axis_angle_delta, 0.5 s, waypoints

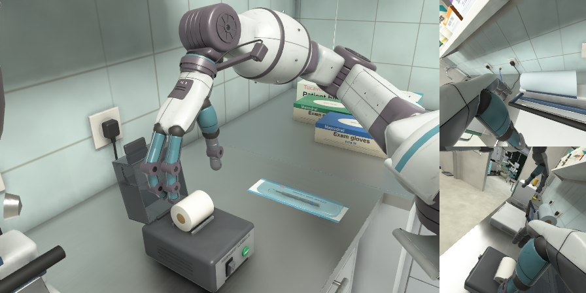R 467 -366 182, -6 7 -100, 71 71 1, 100, tips 21 -3 153, 30 118 155, 6 118 155. L 734 -51 291, 0 0 -100, -100 0 0, 119, tips 22 14 152, 30 -130 154, 6 -130 154. Camera 483 181 493, -10 -90 -43, -99 13 -4

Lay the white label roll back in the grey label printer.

right position: -2.1 2.0 3.7; rotation: 0.01 0.29 -0.96 0.6; gripper: 10.0; thumb: 0.0 0.1 0.0; index: 0.0 0.0 0.0; middle: 0.0 0.0 0.0
left position: 0.0 0.0 0.0; rotation: -0.42 0.08 -0.91 0.1
